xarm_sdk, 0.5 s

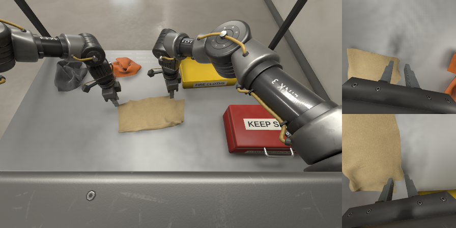R 585 2 45, -4 -1 -100, 98 21 -4, 31. L 537 266 44, -5 -1 -100, 98 20 -5, 29. Base. Head 0 61. Camera 117 0 675, 48 0 -88, 0 -100 0
right.set_servo_cartesian([584.6, 1.9, 44.8, -177.6, -0.2, 102.1])
right.set_gripper_position(237)
left.set_servo_cartesian([536.6, 265.8, 44.5, -177.0, 0.0, 101.8])
left.set_gripper_position(228)
base.move(0.0, 0.0, 0.0)
head.move(0.1, 61.0)

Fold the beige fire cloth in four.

right.set_servo_cartesian([586.6, 1.9, 38.1, -177.6, -0.1, 101.6])
left.set_servo_cartesian([538.3, 265.4, 38.7, -177.3, 0.0, 102.0])
base.move(-0.1, 0.0, 0.0)
